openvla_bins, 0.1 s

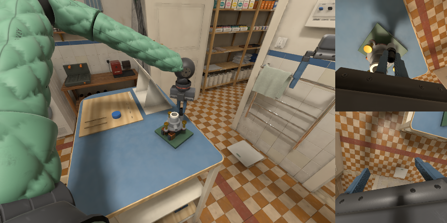R 404 -58 344, 0 81 58, -77 -37 52, 110. L 70 -9 670, 0 81 59, 95 18 -25, 16. Base. Head 26 36. Camera 1372, 0 -81 -59

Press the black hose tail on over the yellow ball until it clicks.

128 128 128 128 128 128 255 128 129 129 128 128 128 21 128 128 128 128 128
